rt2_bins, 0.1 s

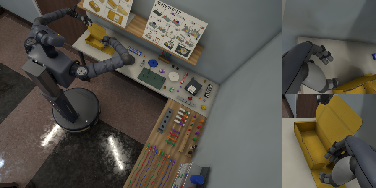R 528 -100 898, -12 27 -96, 75 66 9, 34, tips 15 17 125, 21 67 126, 4 65 126, -13 66 121, -28 68 109. L 673 161 890, -31 -88 -37, -91 16 37, 41, tips 15 -19 124, 24 -75 125, 6 -75 125, -10 -40 66, -21 -39 60. Base. Camera -424 -790 2324, 42 9 -90, 44 -89 12

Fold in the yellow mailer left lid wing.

0 130 138 127 120 116 144 200 128 131 128 128 128 128 128 128 128 128 128 128 128 128 128 128 128 128 128 128 128 146 128 128 128 128 128 128 128 128 128 128 128 128 128 128 128 128 128 128
